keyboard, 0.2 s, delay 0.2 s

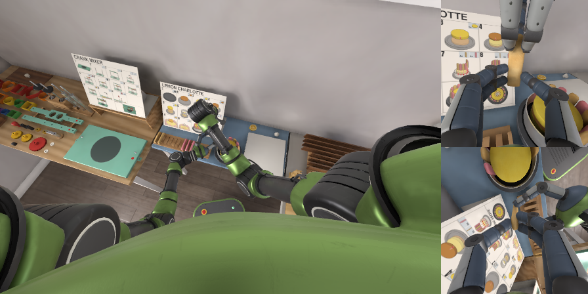R -49 711 443, 0 100 0, -47 0 -88, 6, tips 0 -12 145, 12 11 147, -12 11 146. L -56 769 430, 50 2 87, 87 0 -50, 20, tips 0 19 145, 12 -18 147, -12 -18 146. Base. Camera 933, 0 91 42, 100 0 0

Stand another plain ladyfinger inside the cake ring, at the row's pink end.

R> d10 f2 w5 q4 x6 L> a12 f6 s9 k5 q6 j2 z14 thumb 0 9 0 index 0 -8 0 middle 0 -8 0
